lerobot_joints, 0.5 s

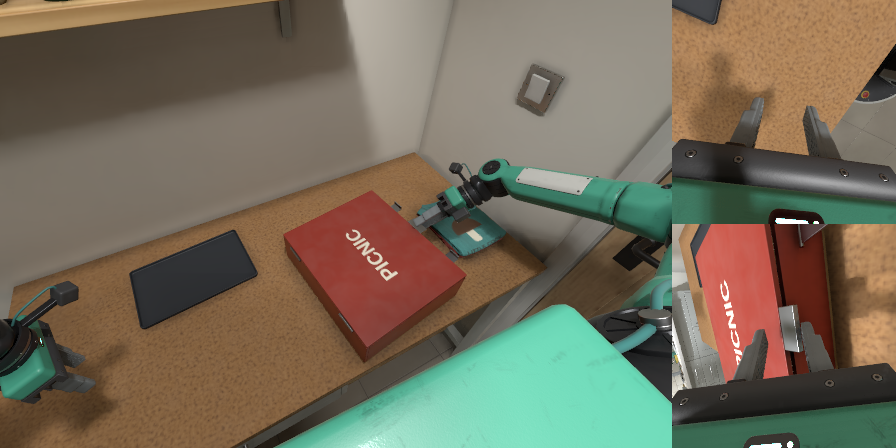R joints 41 74 -66 79 138 -58 -26, 542 -468 118, 21 73 -65, 14 -68 -72, 37. L joints 54 67 -68 126 74 -82 -13, 446 287 189, 4 -11 -99, -94 -35 0, 44. Torso joints 749. Base. Head -24 48. Camera 127 -33 737, 61 -27 -75, -41 -91 0
{"right_j1.pos": 41.2, "right_j2.pos": 73.6, "right_j3.pos": -66.2, "right_j4.pos": 79.5, "right_j5.pos": 137.9, "right_j6.pos": -58.4, "right_j7.pos": -26.5, "right_grip.pos": 34, "left_j1.pos": 53.7, "left_j2.pos": 66.8, "left_j3.pos": -67.6, "left_j4.pos": 126.0, "left_j5.pos": 74.0, "left_j6.pos": -82.1, "left_j7.pos": -13.1, "left_grip.pos": 40, "t1.pos": 748.5, "forward.pos": 0.0, "left.pos": 0.0, "turn_left.pos": 0.0, "pan.pos": -23.9, "tilt.pos": 48.1}

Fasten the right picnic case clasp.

{"right_j1.pos": 38.9, "right_j2.pos": 71.5, "right_j3.pos": -65.5, "right_j4.pos": 76.4, "right_j5.pos": 140.1, "right_j6.pos": -58.4, "right_j7.pos": -29.6, "right_grip.pos": 36, "left_j1.pos": 53.7, "left_j2.pos": 66.8, "left_j3.pos": -67.6, "left_j4.pos": 126.0, "left_j5.pos": 74.0, "left_j6.pos": -82.1, "left_j7.pos": -13.1, "left_grip.pos": 40, "t1.pos": 748.5, "forward.pos": 0.0, "left.pos": 0.0, "turn_left.pos": 0.0, "pan.pos": -23.9, "tilt.pos": 48.2}
